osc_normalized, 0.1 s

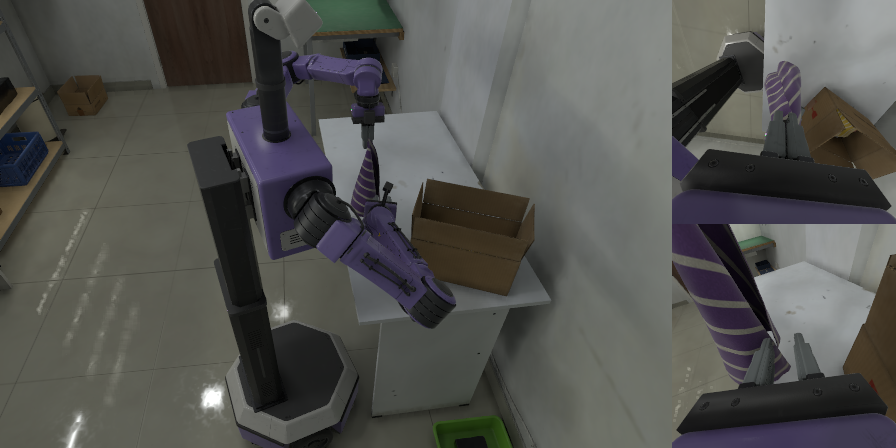R 387 58 184, 49 79 -37, 85 -53 0, 30. L 372 154 347, -6 -20 -98, 95 -30 0, 6. Base. Camera -167 -905 1102, 28 68 -68, 92 -38 -1

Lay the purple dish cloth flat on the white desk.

[0.000, 0.000, 0.000, 0.000, 0.000, 0.000, 0.37, 0.000, 0.000, 0.000, 0.000, 0.000, 0.000, 1.00, 0.000, 0.000, 0.000]
